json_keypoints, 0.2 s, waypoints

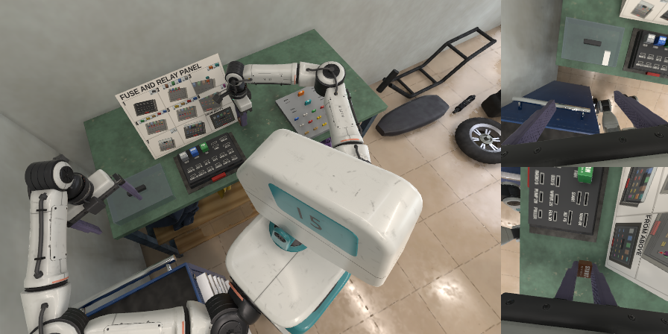R 540 -270 931, 0 0 -100, 95 -32 0, 27. L 468 283 1116, 0 0 -100, 0 -100 0, 128. Base. Camera 25 133 1822, 34 -27 -90, -71 -70 -5
{"right": {"points": [540.6, -269.5, 1050.6, 518.2, -262.5, 930.7, 562.5, -277.3, 930.6]}, "left": {"points": [468.0, 282.8, 1236.4, 468.0, 208.8, 1116.3, 467.9, 356.8, 1116.4]}, "base": [0.0, 0.0, 0.000]}

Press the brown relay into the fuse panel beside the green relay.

{"right": {"points": [547.1, -221.5, 1051.3, 537.4, -218.3, 931.3, 557.1, -224.9, 931.3]}, "left": {"points": [468.0, 282.9, 1236.2, 468.0, 208.8, 1116.2, 467.9, 356.8, 1116.1]}, "base": [0.0, 0.1, 0.000]}
